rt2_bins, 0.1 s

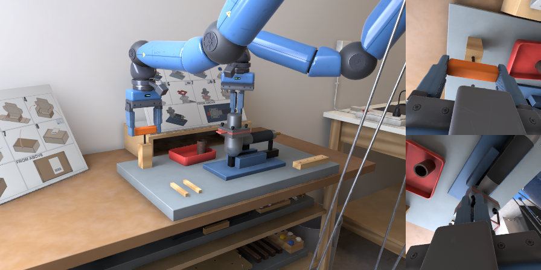R 489 57 201, 0 0 -100, -72 -69 0, 9. L 628 296 148, 0 0 -100, -2 -100 0, 75. Base. Camera -310 746 419, 79 -56 -27, -57 -82 2

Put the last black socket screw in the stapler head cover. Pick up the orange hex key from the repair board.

0 128 128 126 128 128 128 254 128 128 128 128 128 128 79 128 128 128
